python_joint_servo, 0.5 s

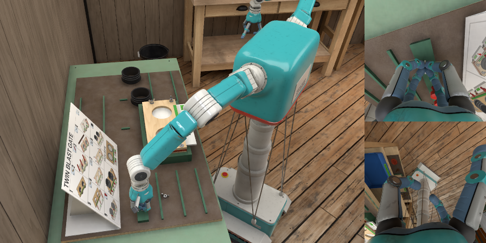R joints 26 107 -19 134 -73 83 51, 288 -399 213, 0 0 -100, -99 11 0, 27, tips 0 -20 111, 96 0 108, 0 21 111, -95 0 110. L joints 46 111 -107 75 -40 45 20, 157 764 46, -1 -1 -100, 31 95 -1, 3, tips 0 8 121, 9 0 121, 0 -8 121, -8 0 121. Torso joints 482. Base. Camera -357 1322 1135, 40 -63 -67, -84 -55 2
right.servo_j([0.459, 1.868, -0.334, 2.338, -1.277, 1.441, 0.884])
right.gripper.move(0.027)
right.move_thumb(0.000, -0.020, 0.111)
right.move_index(0.096, 0.000, 0.108)
right.move_middle(0.000, 0.021, 0.111)
right.move_ring(-0.095, 0.000, 0.110)
left.servo_j([0.802, 1.940, -1.874, 1.310, -0.693, 0.794, 0.357])
left.gripper.move(0.003)
left.move_thumb(0.000, 0.008, 0.121)
left.move_index(0.009, 0.000, 0.121)
left.move_middle(0.000, -0.008, 0.121)
left.move_ring(-0.008, 0.000, 0.121)
torso.move(0.482)
base.move(0.000, 0.000, 0.000)

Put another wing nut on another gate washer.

right.servo_j([0.460, 1.868, -0.334, 2.338, -1.278, 1.442, 0.884])
right.move_thumb(0.000, -0.021, 0.111)
right.move_index(0.096, 0.000, 0.109)
right.move_middle(0.000, 0.020, 0.111)
right.move_ring(-0.097, 0.000, 0.108)
left.servo_j([0.812, 1.967, -1.851, 1.322, -0.724, 0.823, 0.377])
left.gripper.move(0.000)
left.move_thumb(0.000, 0.004, 0.120)
left.move_index(0.002, 0.000, 0.118)
left.move_middle(0.000, -0.002, 0.118)
left.move_ring(-0.001, 0.000, 0.118)
